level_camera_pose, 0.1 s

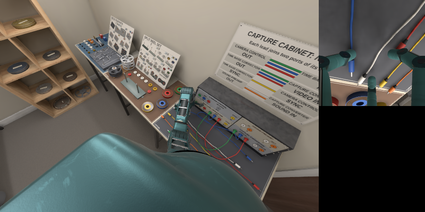R 173 729 423, -14 98 -14, -72 -19 -66, 70, tips 0 -43 151, 38 22 151, -38 22 151. Base. Camera 1614, 0 84 55, 100 0 0
R543682356486598486428481434070t500500500i500500500m500500500 B500500500

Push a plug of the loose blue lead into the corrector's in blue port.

R543682356486598486428480433071t500499501
